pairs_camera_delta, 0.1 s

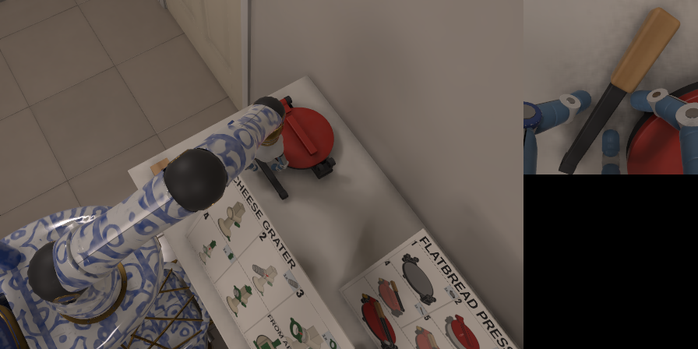R 7 -35 1240, -2 38 93, 85 -49 22, 42, tips 0 -29 147, 25 15 147, -25 14 147. Base. Camera 1162, 3 -38 -92

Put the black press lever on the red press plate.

position x=+0 y=+3 z=+8 rotation rx=+0.1 ry=+0.1 rz=-0.1 grip=+1 thumb thumb_x=+0 thumb_y=+1 thumb_z=+0 index index_x=+0 index_y=+0 index_z=+0 middle middle_x=-1 middle_y=+0 middle_z=+0 | base forward=+0 left=+0 turn_left=+0.0
